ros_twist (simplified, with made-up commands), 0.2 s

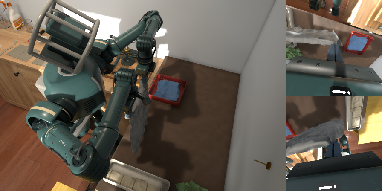R 302 -54 300, 0 0 -100, 1 -100 0, 3. L 302 153 300, 0 1 -100, -1 100 1, 2. Base. Camera 529 -540 1017, -21 63 -75, 95 33 1

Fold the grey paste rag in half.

right_twist: {linear: {x: 0.000, y: 0.000, z: 0.000}, angular: {x: 0.00, y: 0.00, z: 0.00}}
right_gripper: {position: 0.005}
left_twist: {linear: {x: 0.000, y: 0.000, z: 0.000}, angular: {x: 0.00, y: 0.00, z: 0.00}}
left_gripper: {position: 0.000}
cmd_vel: {linear: {x: 0.000, y: 0.000}, angular: {z: 0.00}}
